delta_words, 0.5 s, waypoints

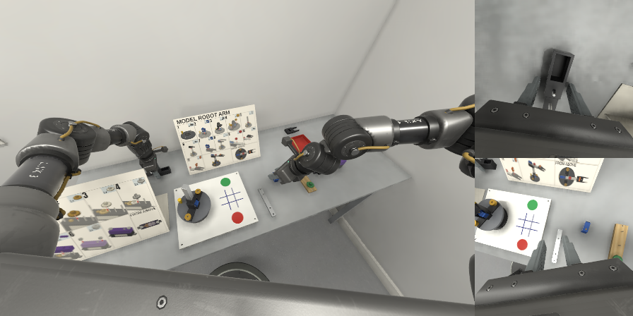R 144 500 342, -35 86 36, 72 0 69, 32. L -429 706 490, 1 100 0, 37 0 -93, 53. Base. Head 5 50. Camera 726, 0 77 64, 100 0 0

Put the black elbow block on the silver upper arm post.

R right 0 tipaway 0 L down 2 tipaway 0 close 40 B500500500
